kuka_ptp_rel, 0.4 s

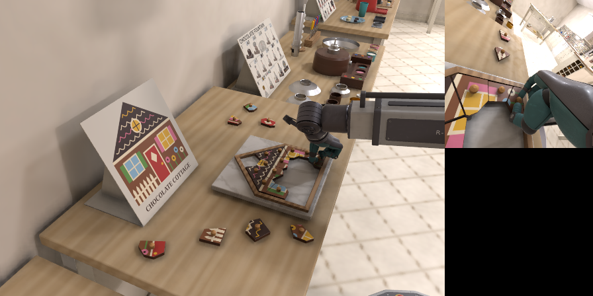R joints -26 80 38 -32 -99 122, 515 110 27, 2 0 -100, -10 -100 0, 0, tips 18 33 104, 19 60 104, 7 32 71, -8 29 66, -17 31 56. Torso joints 670. Base. Camera 29 1027 721, 59 -59 -55, -69 -72 4

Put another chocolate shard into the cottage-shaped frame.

PTP_REL {A1 0.02, A2 1.21, A3 -1.4, A4 -0.23, A5 -0.90, A6 -0.87}
GRIP(10.8)
SET_thumb({thumb_x 0.0, thumb_y -4.4, thumb_z 0.1})
SET_index({index_x -1.4, index_y 6.3, index_z 0.5})
SET_middle({middle_x -0.8, middle_y 3.6, middle_z 13.3})
SET_ring({ring_x 0.0, ring_y 0.7, ring_z 6.4})
SET_little({little_x -0.4, little_y 0.4, little_z 9.1})
